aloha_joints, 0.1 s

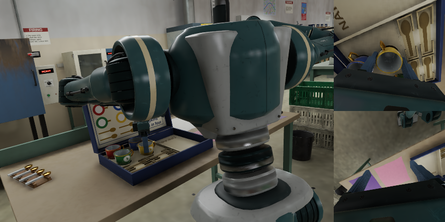R joints 150 87 -125 125 -73 108 -140, 305 -371 308, 0 0 -100, 0 100 0, 110. L joints 82 22 -102 86 -96 74 -44, 478 70 61, 0 0 -100, -94 34 0, 63. Torso joints 420. Base. Camera -451 379 449, 88 -40 -24, -43 -90 -10
[1.436, 0.377, -1.788, 1.497, -1.683, 1.297, -0.765, 0.57, 2.616, 1.525, -2.190, 2.188, -1.282, 1.890, -2.447, 1.00, 0.420, 0.000, 0.000, 0.000]

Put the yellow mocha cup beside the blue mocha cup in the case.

[1.432, 0.376, -1.791, 1.496, -1.687, 1.292, -0.765, 0.71, 2.616, 1.525, -2.189, 2.187, -1.281, 1.891, -2.447, 1.00, 0.420, 0.000, 0.000, 0.000]
